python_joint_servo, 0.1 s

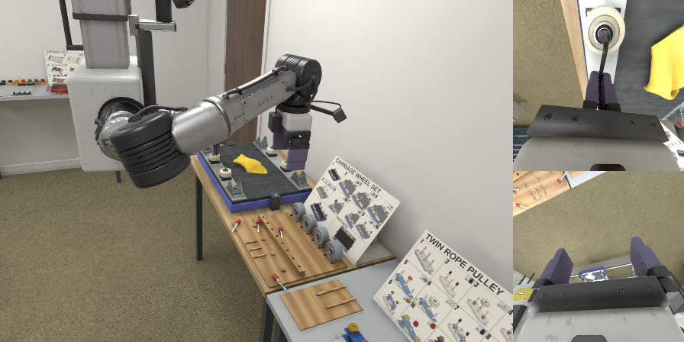R joints 151 73 -130 107 111 -104 31, 408 -448 605, 0 0 -100, 0 -100 0, 94. L joints 0 55 -4 90 56 -85 -90, 399 554 155, 2 -1 -100, 100 -4 2, 5. Torso joints 512. Base. Camera 145 -1124 932, 24 85 -46, 97 -24 7
right.servo_j([2.638, 1.267, -2.271, 1.870, 1.935, -1.810, 0.539])
right.gripper.move(0.094)
left.servo_j([-0.007, 0.968, -0.073, 1.566, 0.975, -1.483, -1.573])
left.gripper.move(0.005)
torso.move(0.512)
base.move(0.000, 0.000, 0.000)

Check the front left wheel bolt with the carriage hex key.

right.servo_j([2.638, 1.268, -2.271, 1.871, 1.934, -1.811, 0.539])
left.servo_j([0.017, 0.949, -0.074, 1.550, 0.956, -1.505, -1.480])
left.gripper.move(0.000)
